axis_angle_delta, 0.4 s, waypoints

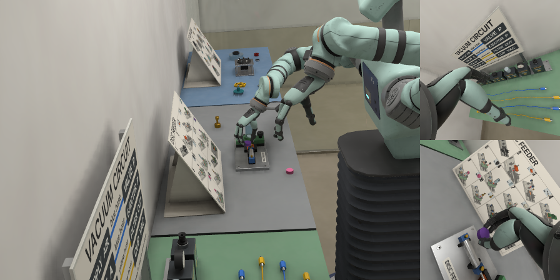R 491 -123 104, 0 0 -100, 92 38 0, 21, tips 13 22 105, 21 56 106, 6 55 105. L 401 521 441, 0 0 -100, -82 -57 0, 81, tips 13 10 103, 18 -89 104, 3 -90 105. Base. Camera 530 1565 922, 5 -90 -43, -100 -2 -7

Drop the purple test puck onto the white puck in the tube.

right position: -0.9 -10.9 2.2; rotation: -0.41 0.91 -0.05 0.4; gripper: 0.6; thumb: 0.1 0.4 -0.1; index: 0.0 -0.3 -0.1; middle: 0.0 -0.1 0.0
left position: 0.0 0.0 0.0; rotation: 0.62 0.76 0.20 0.1; thumb: 0.0 0.0 0.0
base: 0.0 0.0 0.0
